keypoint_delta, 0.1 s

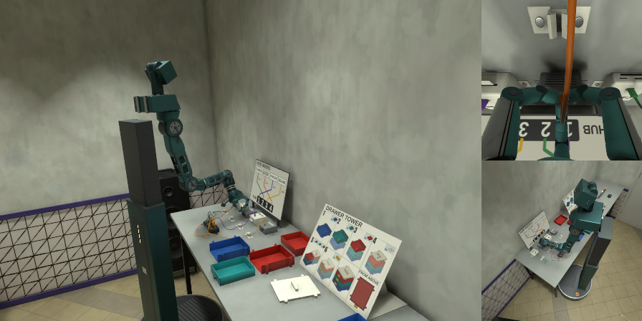R -27 779 1959, 46 87 18, 7 -24 97, 4, tips 0 -13 135, 11 6 136, -5 3 132. Base. Camera 825, -1 23 97, 100 6 0

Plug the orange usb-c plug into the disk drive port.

R508492502489505500489508492t500507495i493492493m501499499
